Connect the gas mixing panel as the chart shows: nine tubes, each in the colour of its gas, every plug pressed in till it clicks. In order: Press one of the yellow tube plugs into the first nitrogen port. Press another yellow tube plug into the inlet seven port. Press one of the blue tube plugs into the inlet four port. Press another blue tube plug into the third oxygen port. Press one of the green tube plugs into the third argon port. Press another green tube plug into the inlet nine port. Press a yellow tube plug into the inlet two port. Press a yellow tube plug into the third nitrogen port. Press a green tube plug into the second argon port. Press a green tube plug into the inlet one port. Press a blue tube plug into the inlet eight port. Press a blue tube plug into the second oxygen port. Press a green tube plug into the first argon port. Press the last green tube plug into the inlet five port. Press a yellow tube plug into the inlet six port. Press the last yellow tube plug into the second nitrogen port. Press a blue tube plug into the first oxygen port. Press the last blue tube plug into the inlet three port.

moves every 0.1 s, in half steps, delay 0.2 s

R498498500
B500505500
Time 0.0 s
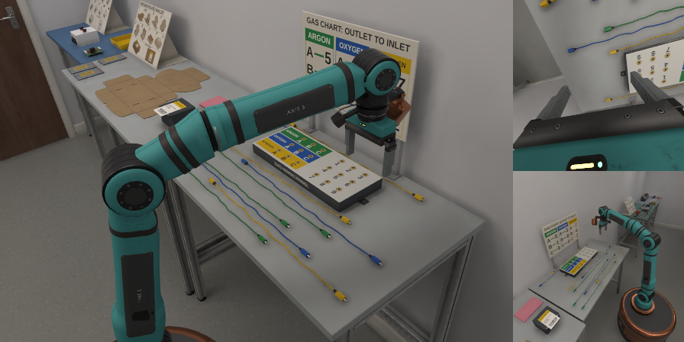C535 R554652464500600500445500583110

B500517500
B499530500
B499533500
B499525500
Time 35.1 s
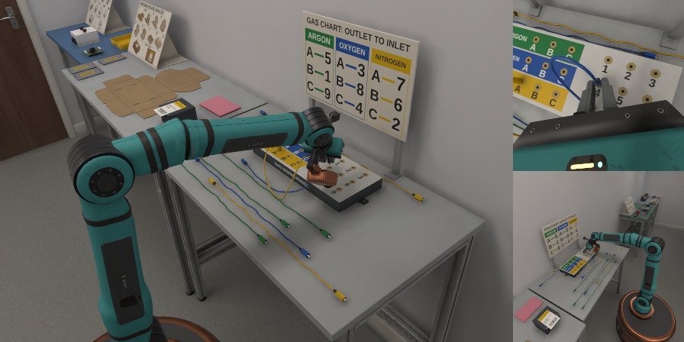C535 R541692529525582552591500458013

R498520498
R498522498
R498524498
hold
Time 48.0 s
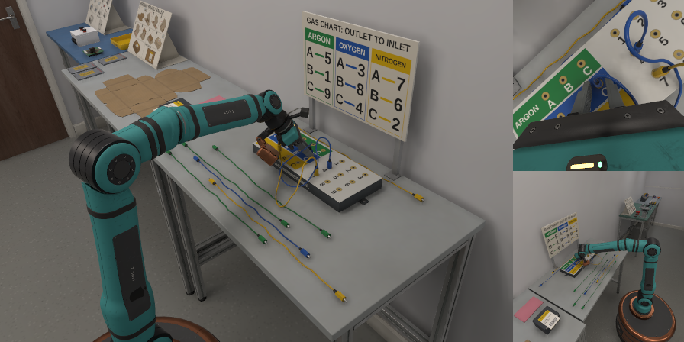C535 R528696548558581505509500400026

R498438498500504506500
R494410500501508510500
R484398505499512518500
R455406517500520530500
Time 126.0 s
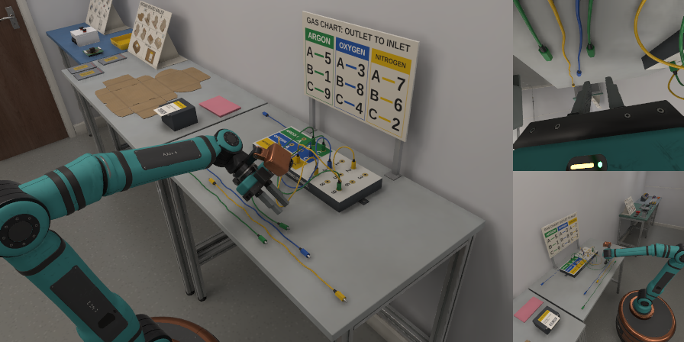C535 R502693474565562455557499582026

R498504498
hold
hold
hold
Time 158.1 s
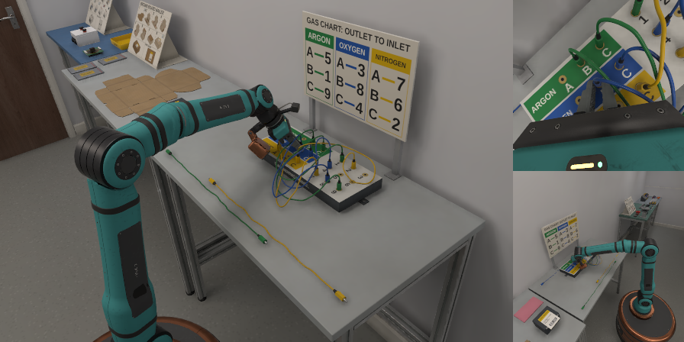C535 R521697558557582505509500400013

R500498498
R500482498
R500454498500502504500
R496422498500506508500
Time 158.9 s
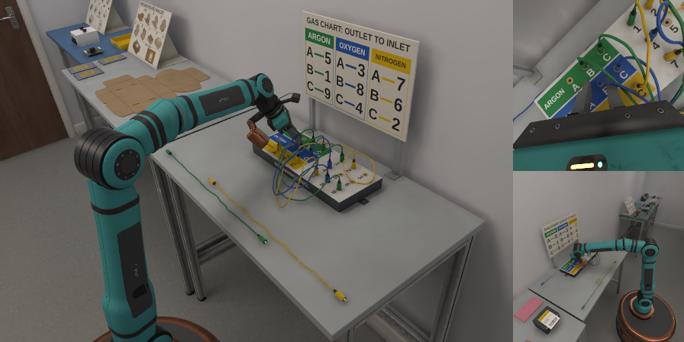C535 R520687559554584503506500400026

R361464526503532548500
R345480527505534552500
R339488529507534554500
R339494529509534554500
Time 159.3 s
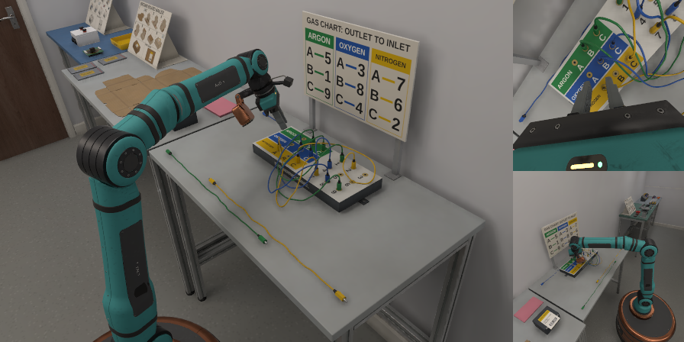C535 R505675562536593498492501400026

R339498529513534551500
R339502529515534551500
R339504529517534551500
R339510529521534551500
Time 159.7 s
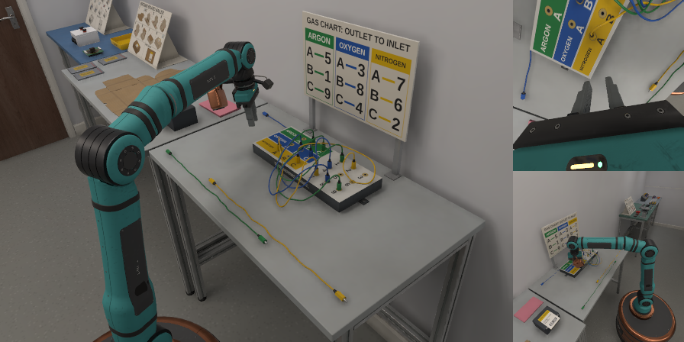C535 R479674567507600499472501404026

R342514531523534551500
R341518529525534549500
R343522529527534547500
R343526529531534544500
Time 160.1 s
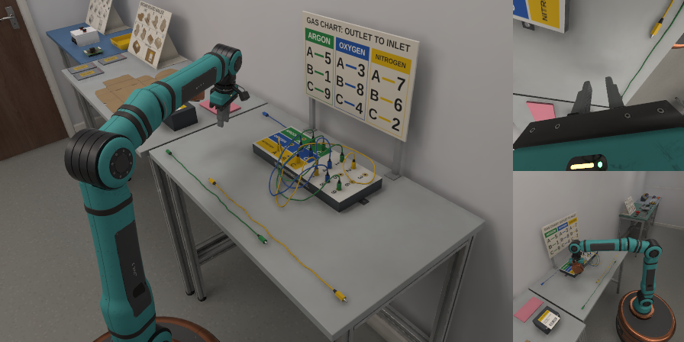C535 R453676573480597511454501411026

R345530529533534544500
R345530529534534542500
R347532529536536540500
R365542524536534536500
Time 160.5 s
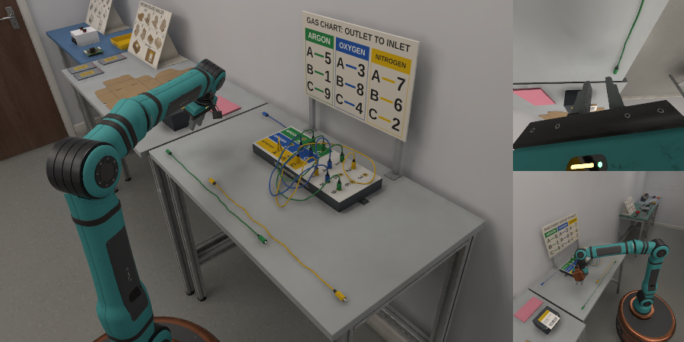C535 R427680579461587531438501422026

R395558518536532534500
R434566510532528528500
R470562504523522521500
R490546497515514511500
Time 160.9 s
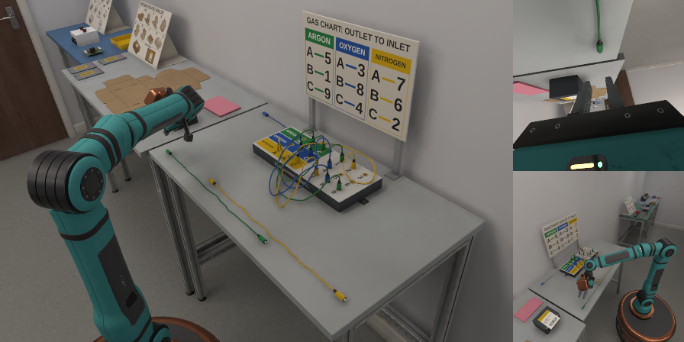C535 R404687584453569555424500435026

R498526496
hold
hold
hold
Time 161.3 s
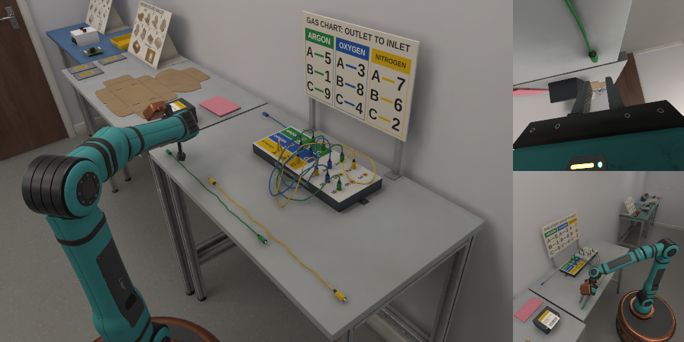C535 R401696585453558566418500442026

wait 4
R500496496
hold
hold
R500516498
R500534498502498500500
R500548498
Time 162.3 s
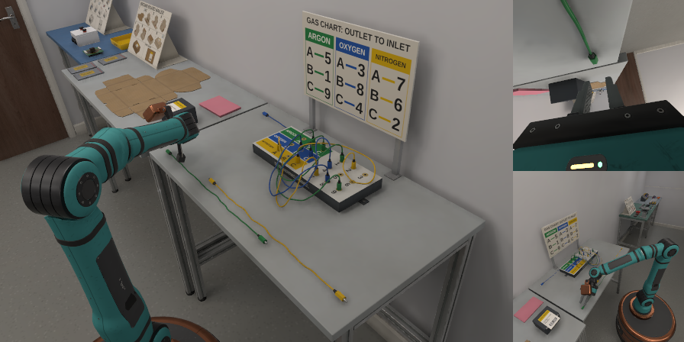C535 R401696584453558567418500442026

R500548498
R500540498
R500530498
R500518498
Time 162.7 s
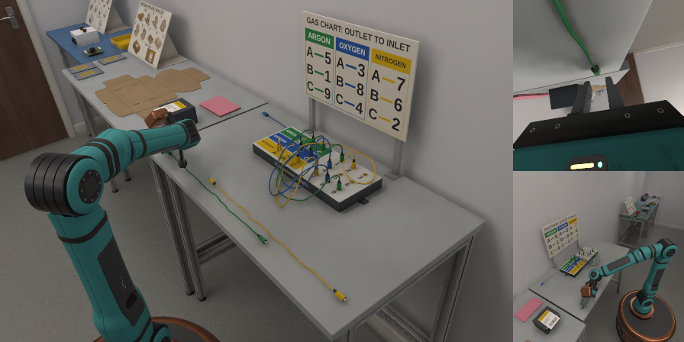C535 R401703584452557567419501442026

hold
hold
R500498498500500500474
hold
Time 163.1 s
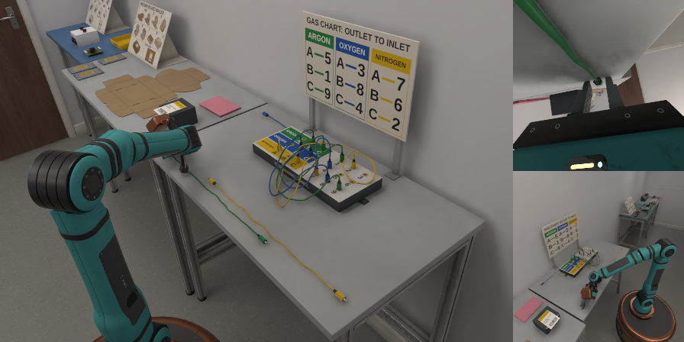C535 R401707585452557567419500442026

hold
hold
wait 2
R498466496496498498500
R500434496494498494500
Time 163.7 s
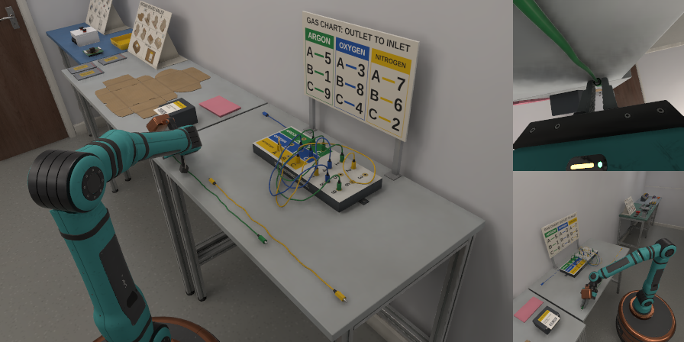C535 R401707585452557567419500442013

R512404495487496491500
R530396496483494487500
R568406496475492481500
R606420494468492474500
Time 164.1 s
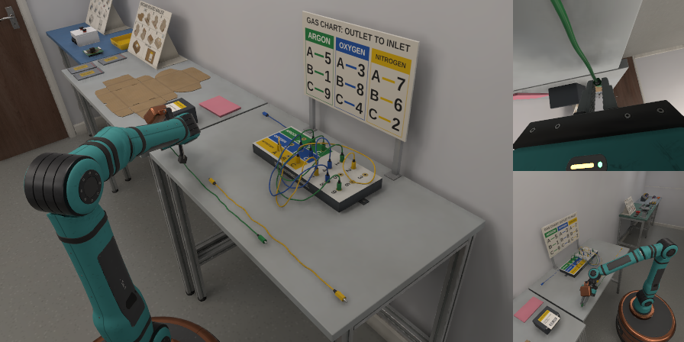C535 R402697584453562563420500440013

R636436490462492470500
R650444489460490466500
R654450489460490466500
R656454489460490464500
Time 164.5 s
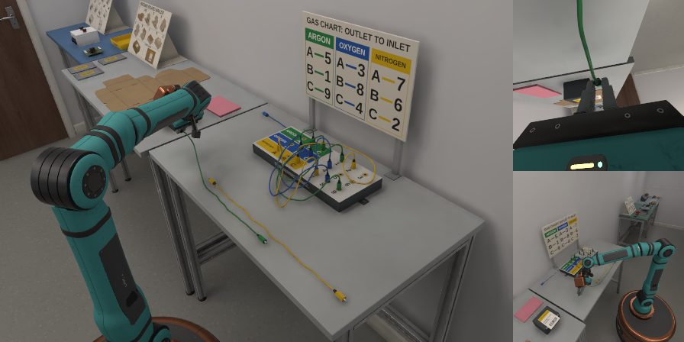C535 R418684584460578549423500436013

R658458489460490464500
R660464489462490462500
R662470489462488462500
R662476489462488460500
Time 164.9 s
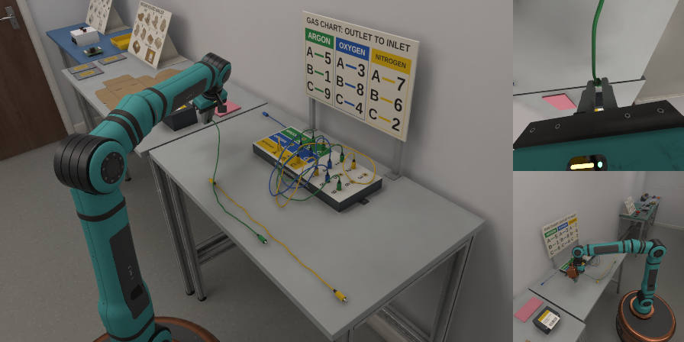C535 R444677582474593527427500432013

R664482487462488460500
R664488487462488458500
R664494487464488458500
R664500489463488456500
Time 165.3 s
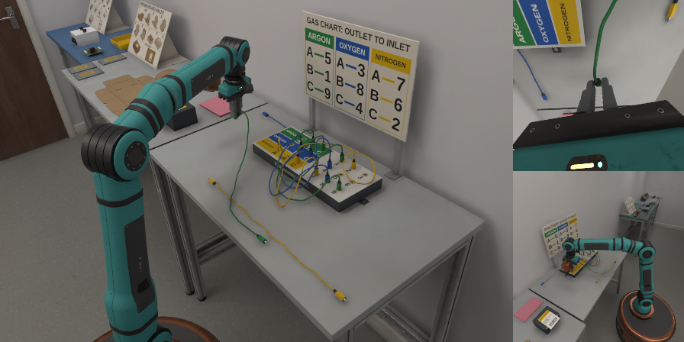C535 R471673580494600505432500427013

R664504489463488456500
R664508489463488456500
R654524489465488456500
R636544490468488458500
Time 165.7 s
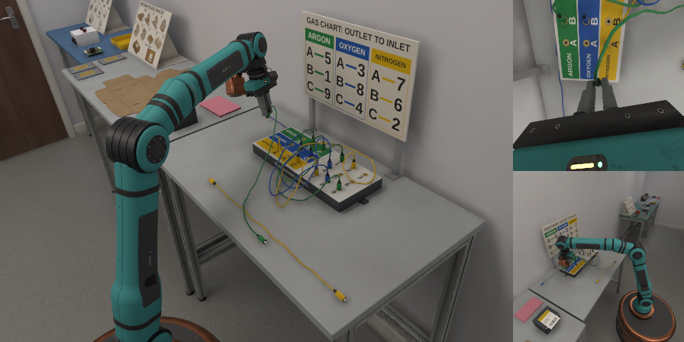C535 R498673578518597485437500423013

R594568491474490463500
R554584493480492473500
R520580495487494481500
R506566498493496488500
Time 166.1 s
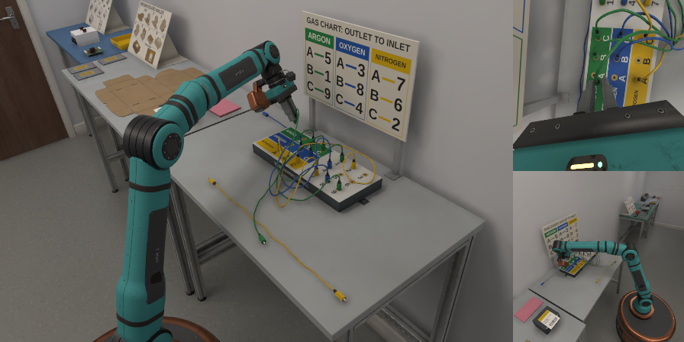C535 R519681577540587470441500419013

R500540498
R498518498500498498500
hold
hold
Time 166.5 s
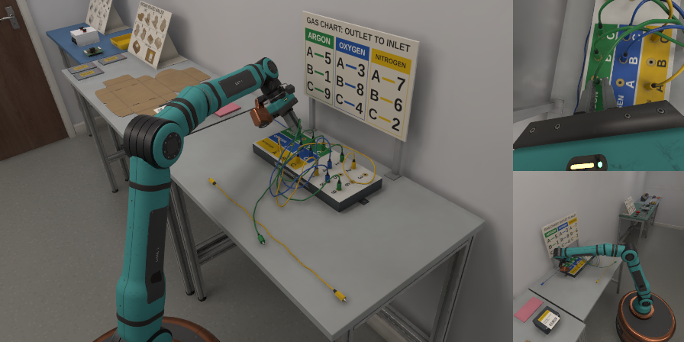C535 R521691577547582467442500418013

hold
R508504498
R514508497
R522508499
R524504499
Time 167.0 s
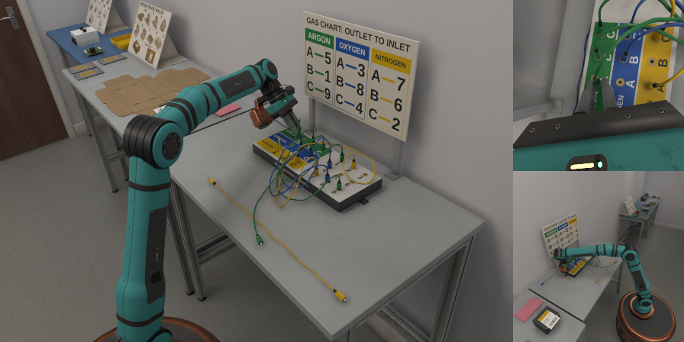C535 R521692577547582468443500418013

R520506499
R512512497
R504516498
R500518498
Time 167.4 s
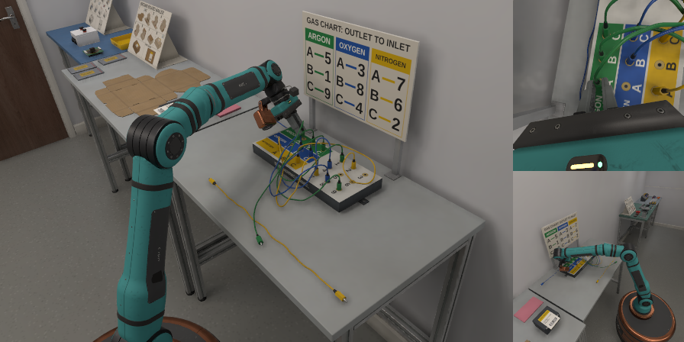C535 R524694577547582468443500418013

R500522498500500500500
R500522498
R500522498
hold
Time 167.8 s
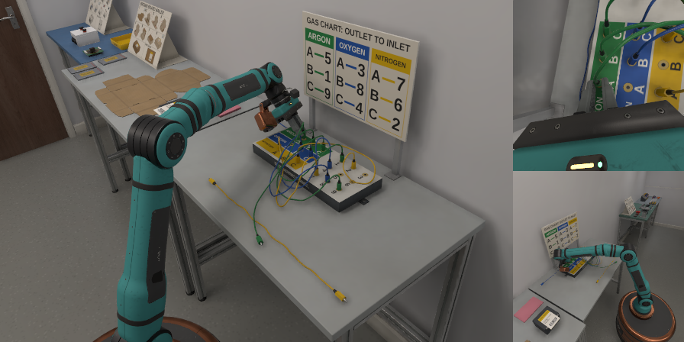C535 R525695577548582468443501418013

hold
R500504498
R500496498
R500494498
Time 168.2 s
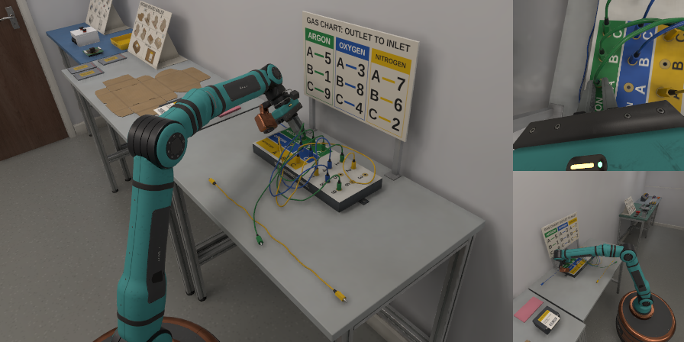C535 R525697577548581467443500418013

hold
hold
R500494498502500500513
hold
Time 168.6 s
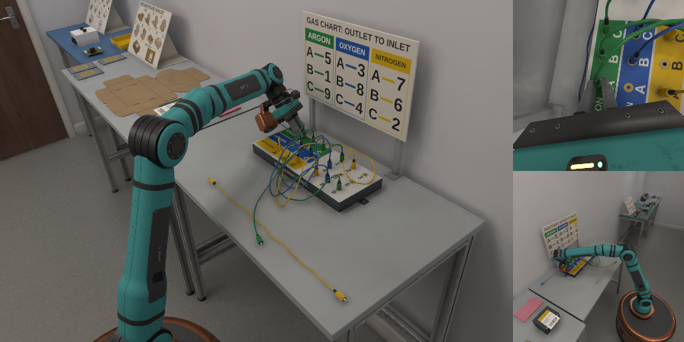C535 R525696577547582467443499418013

hold
hold
R500492496
R500466498502506502500
R498436496504516504500
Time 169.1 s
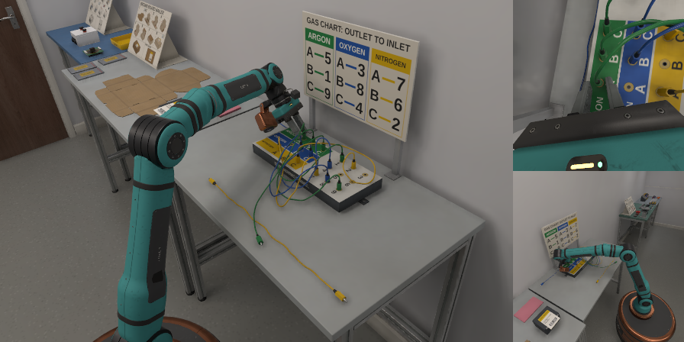C535 R525696577547582467443500418026

R498408494506526508500
R495396486509536512500
R488406463515554515500
R479428439521570519500
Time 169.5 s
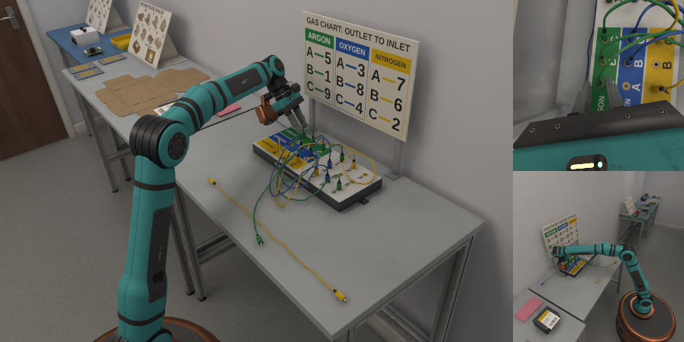C535 R525688577543584466437500422026

R471454416527582518500
R466474402531586516500
R464488396535588514500
R464492394537588510500
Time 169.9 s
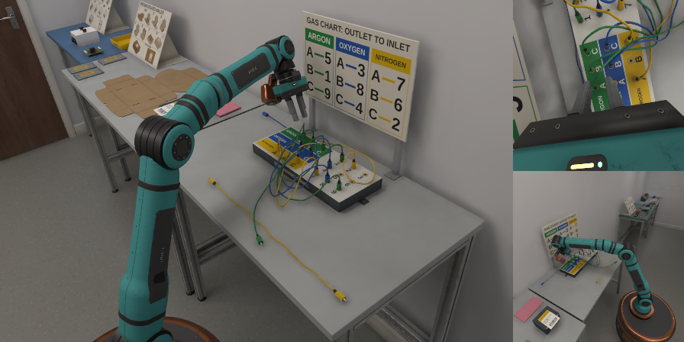C535 R522675569522591464414501449026

R464494396538588506500
R464494396536588500500
R464494394536588494500
R466496392535588490500
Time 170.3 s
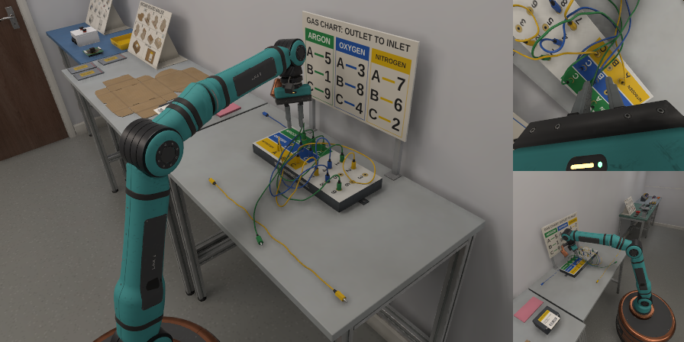C535 R516674552501598478400501497026

R466498392535588486500
R468502392533588482500
R466504392529588476500
R466506392526588472500
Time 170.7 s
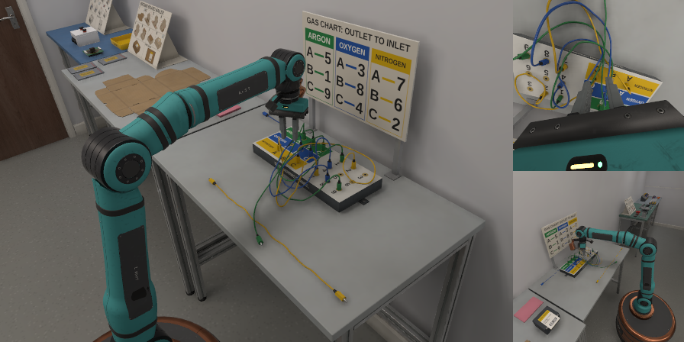C535 R510674535500600499412500547026

R466508390522588469500
R466510390518588467500
R466514390514588465500
R464516390510586463500
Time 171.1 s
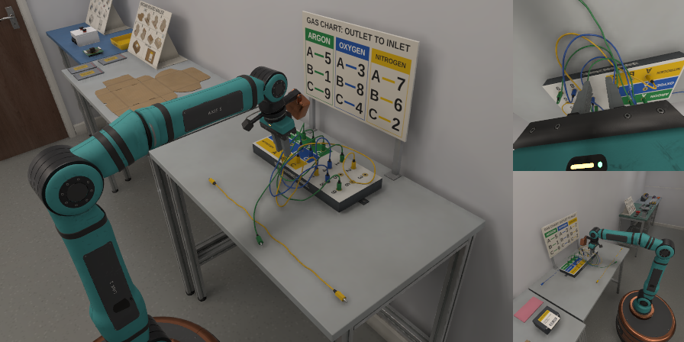C535 R505675517517598511447500585026

R464516390504586462500
R462518388498588462500
R462520388494588462500
R462520388488588465500
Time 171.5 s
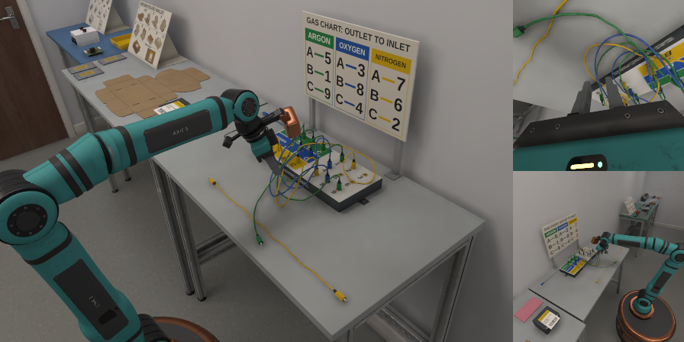C535 R499678499540592503495499600026

R462520388484588465500
R462520390478588467500
R460524394474590469500
R462528402470588474500
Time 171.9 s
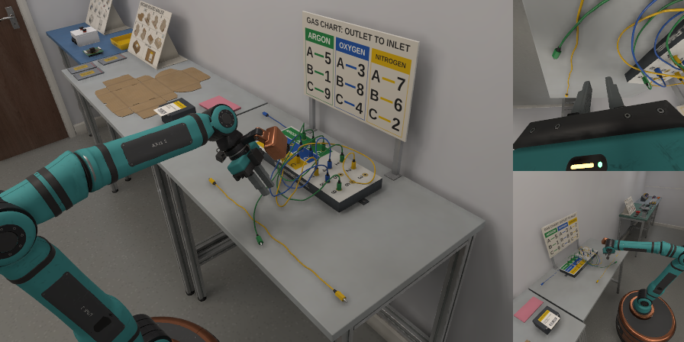C535 R493682480552582475544499590026

R470542426471584478500
R479552453471576482500
R487554479475560489500
R494542492480544493500
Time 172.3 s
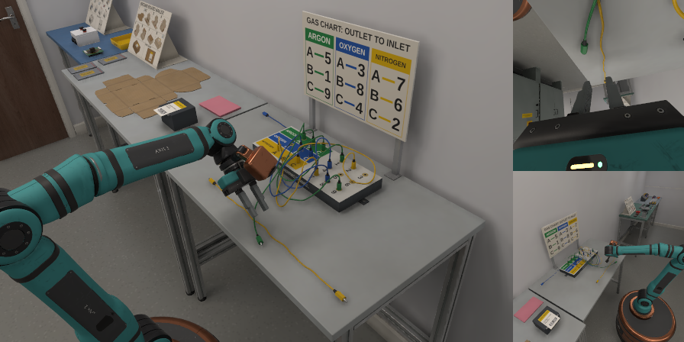C535 R486688464542568441582499557026

R496524498
R498510498492512500500
hold
hold
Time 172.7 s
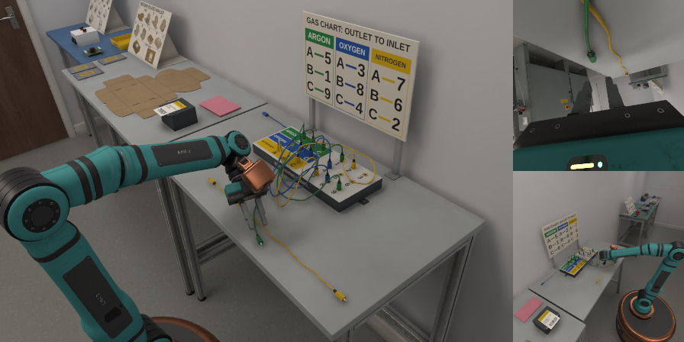C535 R485696461526558423595499532026

R498498500500500500500
hold
R498508500
R496524500500502500500
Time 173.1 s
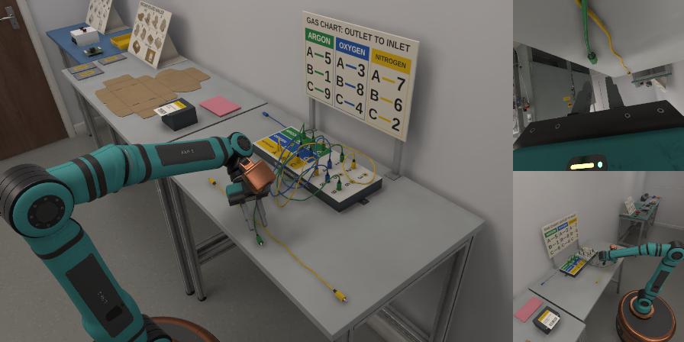C535 R485696461525557422595500530026

R496540500
R496548500
R496544500
R498538500
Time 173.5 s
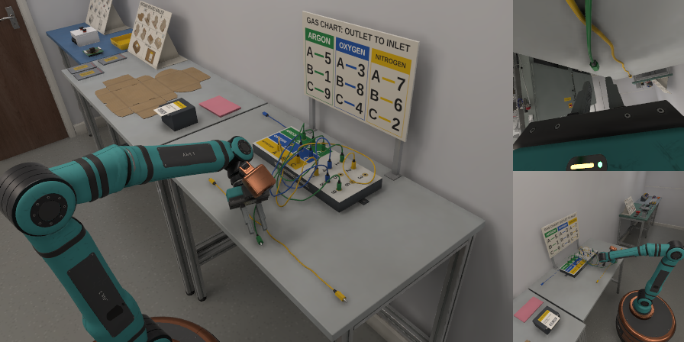C535 R484700461524557422596500530026

R498526498
hold
hold
hold
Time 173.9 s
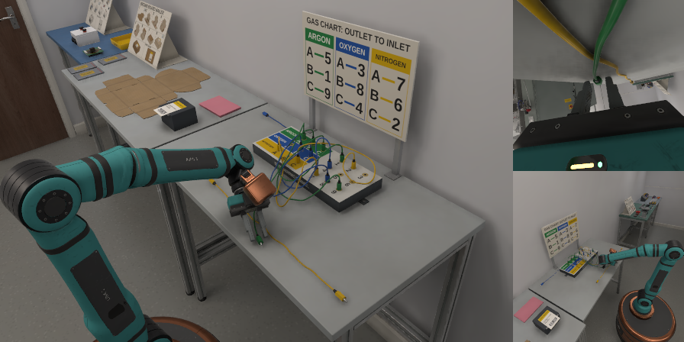C535 R484707462524557422596500529026

R498498500500500500474
hold
hold
hold
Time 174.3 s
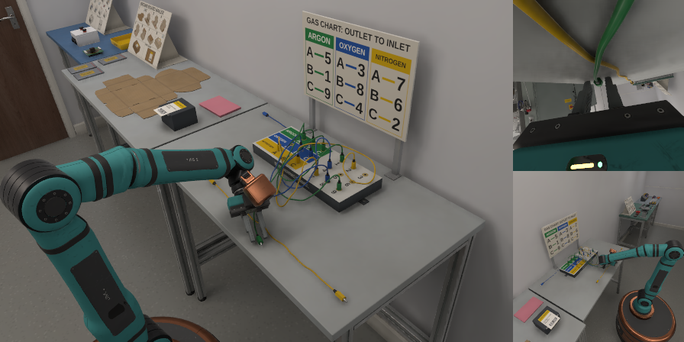C535 R484707462524557422596500529015

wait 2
R500468498504500500500
R500436500510500501500
R506406506516500505500
R519396515524500507500
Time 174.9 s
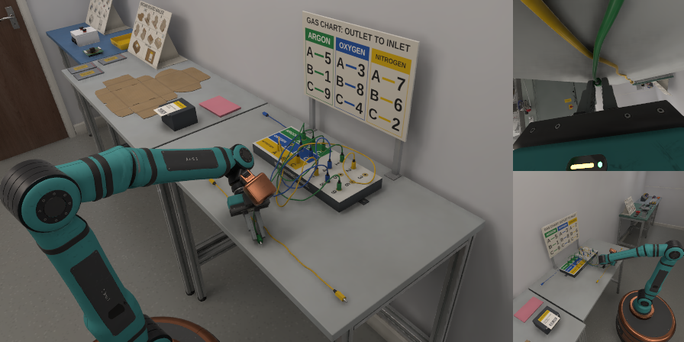C535 R484705462524558422596500529013

R546400539537502512500
R574412564549502515500
R595424583557502517500
R605432592561500519500
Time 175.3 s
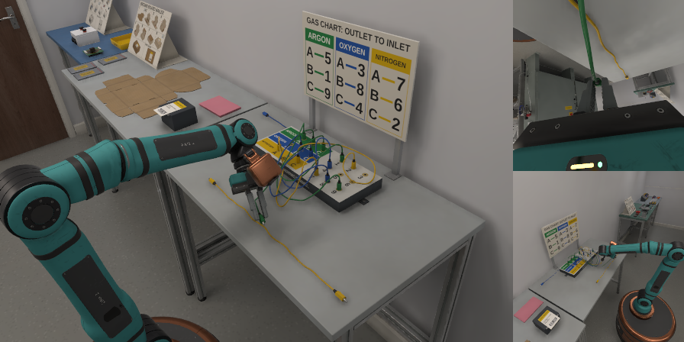C535 R489689466520571432596500529013

R608440596565500518500
R610446598567500518500
R610456598567502518500
R610464598567502516500
